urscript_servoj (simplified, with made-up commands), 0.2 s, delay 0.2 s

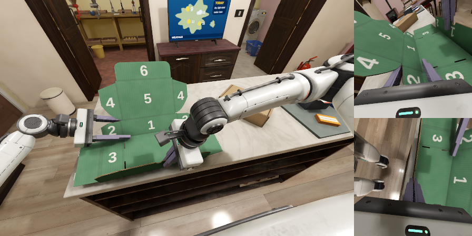R joints 93 40 -102 131 76 -60 2, 349 -36 922, 14 36 -92, 99 1 15, 3. L joints 38 41 -36 88 104 -66 -84, 526 101 935, 15 -86 -48, -95 1 -32, 62. Torso joints 376. Base. Head -14 46. Camera 148 -20 1346, 68 -17 -72, -25 -97 0
right: servoj([1.6270, 0.6919, -1.7822, 2.2851, 1.3180, -1.0515, 0.0402])
right: rq_move(250)
left: servoj([0.6604, 0.7157, -0.6223, 1.5359, 1.8161, -1.1483, -1.4574])
left: rq_move(132)
set_torso([0.376])
set_base([0.000, 0.000, 0.0000])
set_head([-0.2479, 0.7996])

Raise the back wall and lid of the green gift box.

right: servoj([1.6226, 0.5666, -1.8055, 2.2252, 1.2761, -1.1311, 0.1124])
right: rq_move(255)
left: servoj([0.5404, 0.7096, -0.5841, 1.4986, 1.9152, -1.1504, -1.5624])
left: rq_move(206)
set_base([0.000, 0.000, -0.0004])
set_head([-0.2450, 0.7993])
